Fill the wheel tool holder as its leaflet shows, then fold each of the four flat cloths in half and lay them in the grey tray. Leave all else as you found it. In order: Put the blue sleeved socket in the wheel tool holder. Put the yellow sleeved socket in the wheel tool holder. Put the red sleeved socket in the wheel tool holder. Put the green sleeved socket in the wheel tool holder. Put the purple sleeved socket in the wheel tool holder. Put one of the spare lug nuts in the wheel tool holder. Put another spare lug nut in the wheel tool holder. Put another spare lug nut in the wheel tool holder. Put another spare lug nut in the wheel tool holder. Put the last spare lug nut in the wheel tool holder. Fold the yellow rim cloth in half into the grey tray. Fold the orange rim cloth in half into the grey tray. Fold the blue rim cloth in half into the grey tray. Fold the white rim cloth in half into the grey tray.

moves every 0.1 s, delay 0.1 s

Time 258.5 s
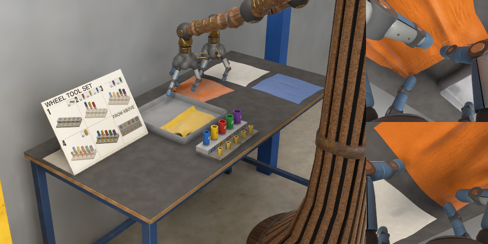C528 R539779902500600500418500557111t500435679i646500658m500566679r354500658e637673888 L503779868500600500582500443072t500546679i645500658m500454679r360500663e574664804

R500498499500501500500 L499498499r497500498
L499497499
R500498499 L499498499500501500500r495500496
Lr495500495
L501499497
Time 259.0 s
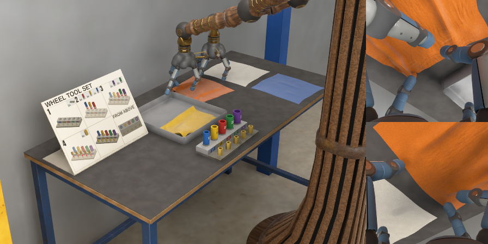C528 R538778902500600500419500558111t500435679i646500658m500566679r354500658e637673888 L502778870500600500581500442072t500546679i645500658m500454679r358500661e571663803

Lr497500497
Lr497500497
Lr497500497
Lr497500497
R500500499 L501499498r497500497
R500501499 L501500498r497500497
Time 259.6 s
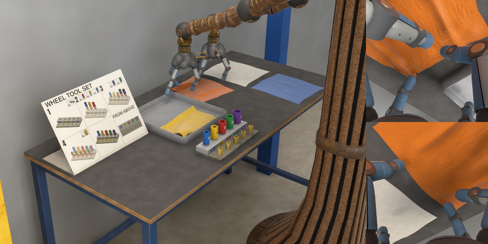C528 R538778902500600500419500558111t500435679i646500658m500566679r354500658e637673888 L502779869500600500581500441072t500546679i645500658m500454679r360500663e571663803

R501502498 L501502498r494500495
R501503498 L501503497
R500505498 L500504497r493500493
R500506498 L501505498r497500497
R500507499 L501506497r498500498
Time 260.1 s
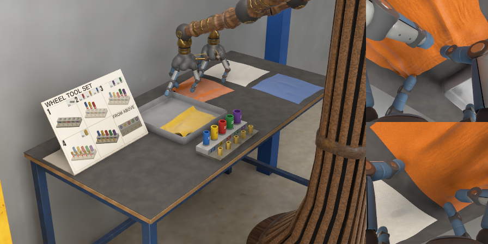C528 R538781902500600500419500558111t500435679i646500658m500566679r354500658e636673887 L502781870500600500581500441072t500546679i645500658m500454679r356500659e569664802

R500506499 L502506497
R500506498 L501505498r495500496
R501506499 L501505498
R501505499 L501504497r498500498
R501504498 L501503496
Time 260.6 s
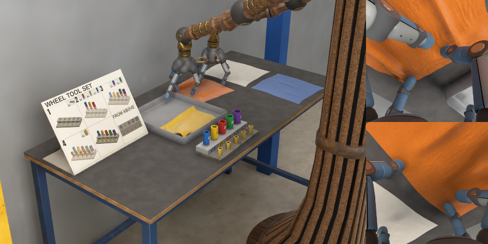C528 R538785902500600500419500558111t500435679i646500658m500566679r354500658e634675885 L502785870500600500581500441072t500546679i645500658m500454679r354500658e564665800

R501503498 L502502497
R501502499 L502501497
R500500499 L501499497501500500500
hold
R501500499500500499500
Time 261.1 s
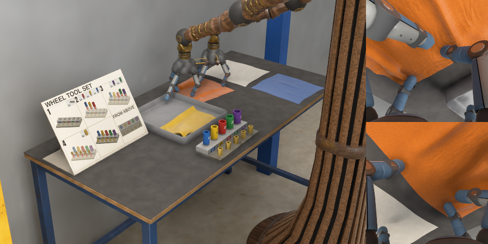C528 R538787902500600500419500558111t500434679i646500658m500565679r354500658e634675884 L502787870500600500581500442071t500546679i645500658m500455678r354500657e563666799

Lm500498501
R500500498
Rt500503500m499498500 Lt500497500m500501501
Rt500508500m499495500 Lt500492500m500504500
Rt500505500 Lt500495500m500505500
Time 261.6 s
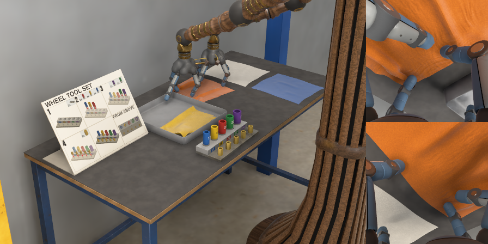C528 R538787902500600500419500558109t500436679i646500658m500565678r354500658e633675884 L502786870500600500581500442069t500544679i645500658m500456679r354500657e563666799

Rt500505500 Lt500495500m500505500
Rt500504500m500495500 Lt500494500m500505500
Lm500505500
Lt500496498i499500500m500506498r502500502
Rm500495500 Lt500493497i496500504m500509497r507500506
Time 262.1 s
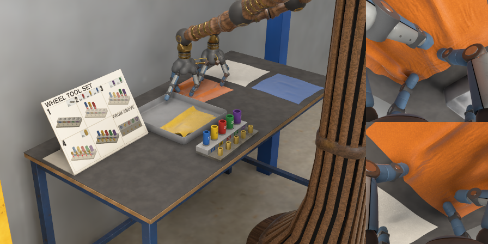C528 R538787902500600500419500558099t500443679i646500658m500562679r354500658e633675884 L503786870501600500581500441056t500538680i645500658m500462679r354500657e562666799

Li493500506r507500506
Li493500505r508500506
Rm500495500 Lt500498500i493500505r508500506
Lr508500506
Lt500500501i494500504m500500501r508500505
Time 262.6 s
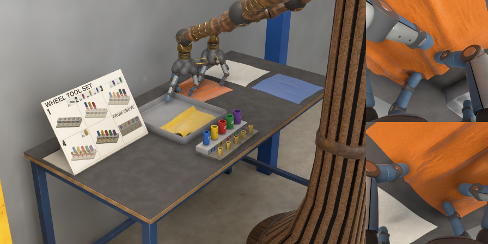C528 R538787902500600501419499558098t500444679i646500658m500561679r354500658e634675884 L502787870500600500581500441041t500531677i634500667m500470676r365500666e563666799

Rm500499500 Lt500501501m500499501r505500503
Rt500503499i498500502m500495499r502500502 Li498500501m500498501r502500501
Rt500505499i493500506m500492499r507500506 Li502500498r496500498
Rt500505499 Li506500496r494500496
Rt500504500i492500506m500492499r508500506 Lt500501501i507500495m500499501r493500495
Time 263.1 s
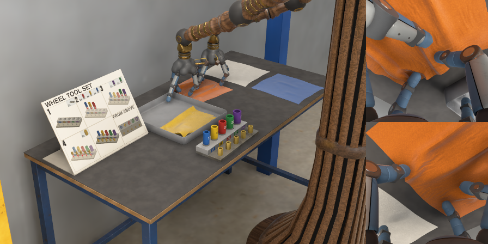C528 R538787902500600500419500558091t500447678i642500661m500558678r358500661e634675884 L502787870500600500581500441043t500531678i631500669m500469677r368500668e563666799

Rt500503500i492500506m500493499r508500506 Li506500495r494500495
Ri492500506r508500506 Li505500496m500498501r495500496
Ri492500505m500498500r507500505 Li504500497m500499501r496500497
Ri497500502r502500501 Li504500497r497500497
Ri501500499m500501501r498500498 Lr497500498
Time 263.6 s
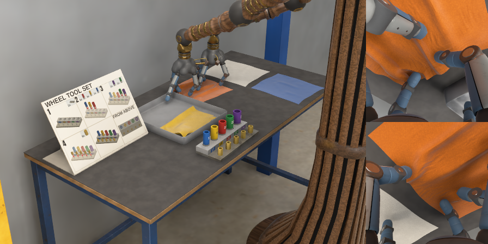C528 R538787902500600500419500558082t500450678i630500670m500552677r369500670e633675884 L502787870500600500581500441043t500531678i640500662m500468678r360500662e563666799

Rt500503500m500497500r498500498 Lt500498499i501500500m500503499r499500500
Rt500504500i498500501m500496500r503500501 Lt500496499i494500505m500506498r506500505
Rt500504500i495500503m500495500r506500504 Li492500506
Rt500504499i493500504m500495499r507500504 Lt500497499i492500506
Rt500504499i493500504m500495499r506500504 Lt500498499i492500505m500503499r501500501
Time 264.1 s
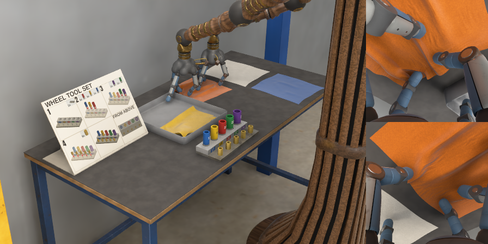C528 R538787902500600500419500558075t500454678i628500671m500549678r372500671e633675884 L502787870500600500581500441035t500528677i636500666m500473676r367500668e563666799

Rt500504499m500495499r505500503 Li492500505
Ri497500502 Li493500505r498500499
Rt500502500i498500501m500497500r502500501 Lt500499500i493500504
Rt500502500m500497500
Li498500501m500501500
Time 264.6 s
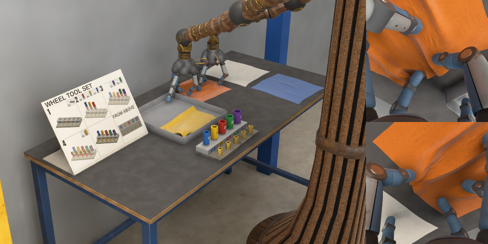C528 R538787902500600500419500558066t500458677i622500674m500544677r378500674e633675884 L502787870500600500581500441031t500526677i626500672m500475676r368500669e563666799

Rt500502500m500497500r501500500 Lt500499500i498500501r501500500
Rt500502500m500497500 Li498500501
Rt500502500 Lt500499500m500501500r502500501
Rt500502500m500497499 L502497495t500499500r506500503
Rt500502500 Lm500501500r507500504
Rt500502500m500497500 Lt500499500m500501500
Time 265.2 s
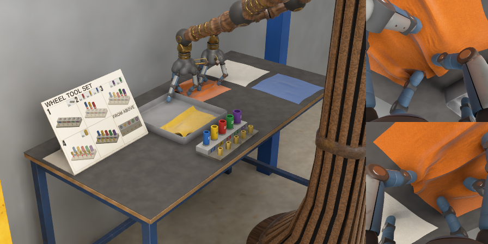C528 R538787902500600500419500558059t500462677i621500674m500540677r379500674e633675884 L502787869500600500581500441029t500525677i622500674m500477676r371500670e564666799

Rt500502500 Lm500501500r505500503
Rt500502500m500498500 Lt500499500m500501500
Rt500502500m500498500 Lt500499500m500501500
Rt500502500m500498500 Lm500501500
Rt500502500m500498500 Lt500499500m500501500
Rt500502500m500498500 Lt500499500m500501500
Rt500502500m500498500 Lm500501500
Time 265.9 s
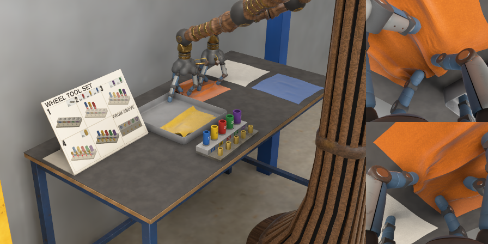C528 R538787902500600500419500558050t500466677i621500674m500536677r379500674e633675884 L503787869500600500581500441025t500523677i622500674m500478676r378500675e564666800

Rt500502500m500498500 Lt500499500m500501500
Rt500502500m500498500 Lt500499500m500502500
Rt500502500m500498500
Rt500502500m500498500 Lt500499500
Rt500502500m500498500 Lt500498500m500501500
Rt500502500m500498500 Lm500501500
Rm500497499 Lm500502500
Rt500502499 Lt500499499
Rt500502500 Lt500498499
